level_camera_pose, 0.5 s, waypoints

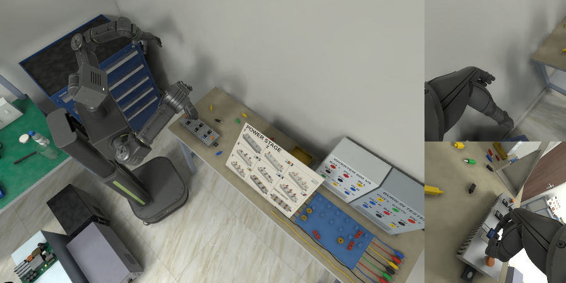R -194 1154 781, -15 99 -6, 70 7 -71, 8, tips 15 24 90, 15 53 92, 6 37 54, -9 35 48, -18 34 44. L -397 899 1086, 0 100 0, -84 0 -55, 81, tips 13 10 103, 18 -89 104, 3 -90 105, -11 -90 102, -24 -88 86. Base. Camera 1211, -6 88 47, 100 7 0
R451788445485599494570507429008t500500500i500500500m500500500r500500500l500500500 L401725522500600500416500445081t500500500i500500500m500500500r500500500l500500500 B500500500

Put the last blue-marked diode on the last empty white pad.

R452789445486599494573506432000t500505497i501496498m500500501r500499501
